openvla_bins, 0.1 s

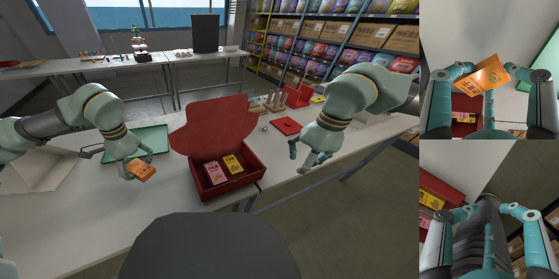R 291 74 440, 0 74 67, 46 60 -66, 44, tips 0 -30 146, 26 15 147, -25 15 147. L -256 93 485, -1 73 68, -88 -33 34, 60, tips 0 38 146, 33 -19 146, -33 -19 146. Base. Head 0 42. Camera 508, 0 -74 -68

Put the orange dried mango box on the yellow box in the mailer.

128 128 128 128 128 128 79 128 128 128 128 128 128 128 128 128 144 131 122 128 140 140 82 128 128 128 128 128 128 128 128 128 128 128 128 128 128
